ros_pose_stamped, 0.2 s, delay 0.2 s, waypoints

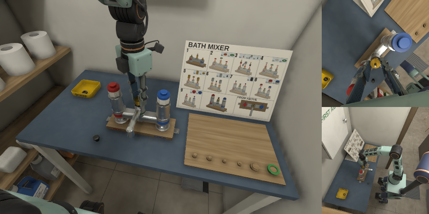R 446 -67 162, 0 0 -100, -57 -82 0, 32. Base. Camera 62 -217 528, 69 12 -71, 19 -98 2
pose: {position: {x: 0.4461, y: -0.0668, z: 0.1617}, orientation: {x: -0.954, y: 0.301, z: 0.001, w: 0.000}}
gripper: {position: 0.0322}
base: {forward: 0.0000, left: 0.0000, turn_left: 0.000}

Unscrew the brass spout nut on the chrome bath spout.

pose: {position: {x: 0.4461, y: -0.0666, z: 0.1605}, orientation: {x: -0.898, y: 0.440, z: 0.001, w: -0.002}}
gripper: {position: 0.0455}
base: {forward: 0.0003, left: 0.0005, turn_left: 0.000}
